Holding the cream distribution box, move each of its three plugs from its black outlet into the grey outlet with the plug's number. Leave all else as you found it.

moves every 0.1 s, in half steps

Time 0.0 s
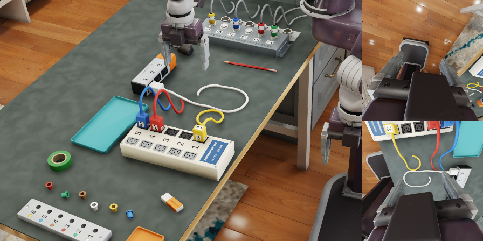C539 R479722581501600500407501538094e513603579 L563728484500600500407500538094e599616506

R502498501500500500495 L502498501500500500488
R504492498 L490498503498504503500
R503482492500500500494 L474498506497510508477
R505470486500502500500 L455498512495516514500
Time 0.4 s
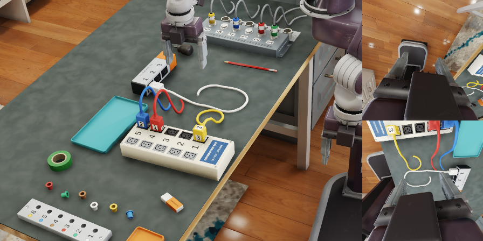C539 R479720580501600500407501538083e514602579 L559728485496600498410497542071e598616507

R506462482500502500495 L438498517492522519488
R505456479499502502500 L429496520489526522500
R506456477500502500495 L425492522489526522488
R506456475500502500500 L425490525488526521500
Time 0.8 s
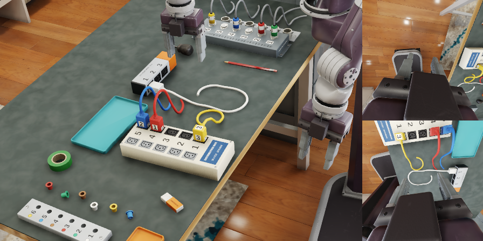C539 R480712576500600500408500539073e519597576 L545728488483598494418490557047e595617511

R504458474500504500494 L426488528486526522488
R507464470 L428486532488526523500
R508468464498502499495 L428484535488526523488
R508476459 L430482536486526522500
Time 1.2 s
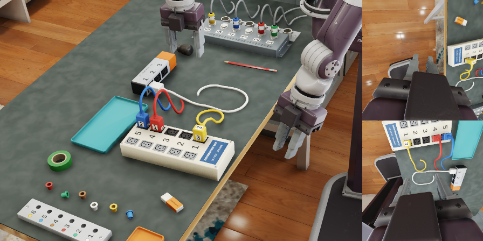C539 R480704569500600500409500541062e524592572 L529725495466594490433484573023e591619517

R507484456500502500494 L430480539486526522489
R508492454 L431478541485524524500
R509496453497502500495 L431474544484524523488
R509498453497504500500 L435472549484524523500
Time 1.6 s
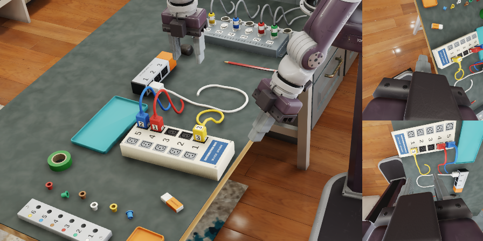C539 R482702557500600500410500543051e526592568 L512721505448584487453484587000e589621523

R508498454500504500495 L435470552484524523500
R507498456 L439470555484524523500
R508498459497500500494 L442468557484522523500
R507498466497502500500 L444464558483522524500
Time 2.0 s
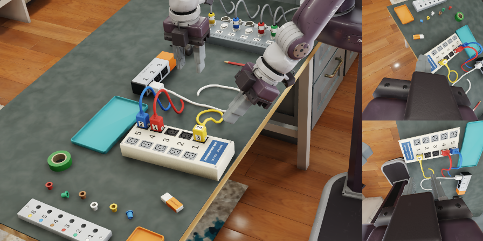C539 R483702549500600501410500544040e527592563 L500715515435575488468488594000e586622529

R507496476 L447462560483520524500
R505496486 L453462562484520523500
L459464557485518521500
L468468548487514518500
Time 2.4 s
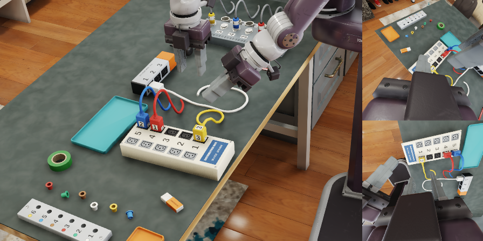C539 R483702545500600500411500545040e527592561 L488707528421560490485497599000e585624536

L479476536490510515500
L489486522494506508500
L496494509
L500496503
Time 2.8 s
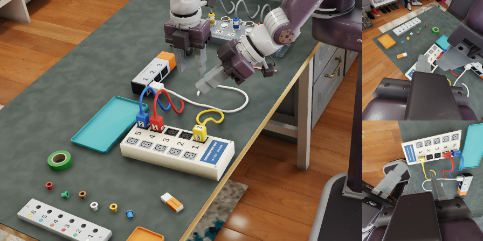C539 R483702545500600500411500545040e527592561 L486705532418556491489500599000e584625539

L503496500499500502500
hold
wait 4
R504496501 L504498501
L506496502
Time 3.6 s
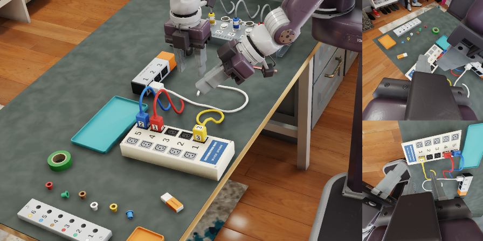C539 R483702545500600500411500545040e527592561 L486705532418556491489500599000e584624539

hold
hold
hold
R502500501 L502500501
R502506501e497508500 L503506500e503514500
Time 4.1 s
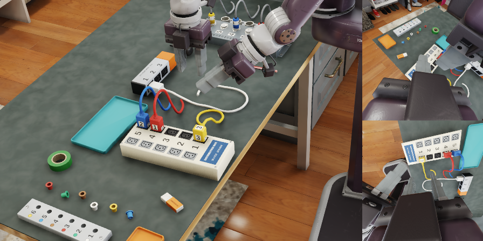C539 R483702545500600500411500545040e527592561 L486705532418556491489500599000e584624539

R503516500e497520500 L503518500e503526500
R503528500e500532500 L503530500e501536498
R504540501e497544500 L502538501e500544500
R503550502e496550499 L502548501e497552500
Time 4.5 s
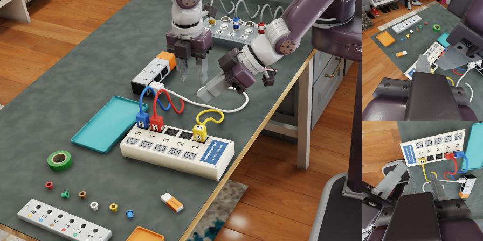C539 R484710545500600500411500545040e527598561 L486713532418556491489500599000e585631539

R502554501e494552498 L502554501e496554499
R502552501e494550498 L503552500e497552500
R503544500e497546500 L503542500e500546500
R503542500e500546500 L503542500e500546500
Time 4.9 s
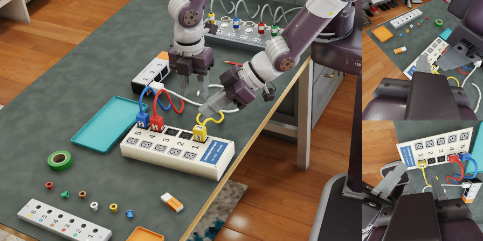C539 R483721545500600500411500545040e526609561 L486724532418556491489500599000e584642539

R503542502e500546500 L504542501e500546500
R502542501e497546500 L503542502e500546500
R502540501e500544500 L502540501e500544500
R503540500e500544500 L503542500e498544499
